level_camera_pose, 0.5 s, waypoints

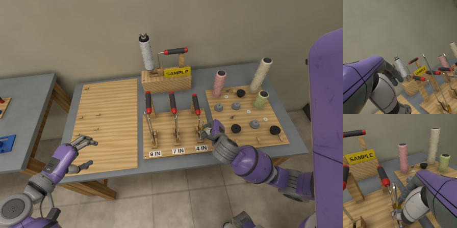R 99 721 381, -51 79 34, 56 1 83, 4, tips 16 33 124, 16 58 125, 6 45 63, -10 43 56. L -299 549 214, 31 81 50, -20 57 -79, 51, tips 15 -14 124, 24 -80 125, 6 -79 125, -10 -40 66. Base. Camera 861, -5 84 55, 100 6 0
R525680345449579534556501583004t500500500i500500500m500500500r500500500 L425637304531581550480557421051t500500500i500500500m500500500r500500500 B500500500

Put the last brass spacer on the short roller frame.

R525697345449579535556500583000t501511497i502490497m500500501r500499501
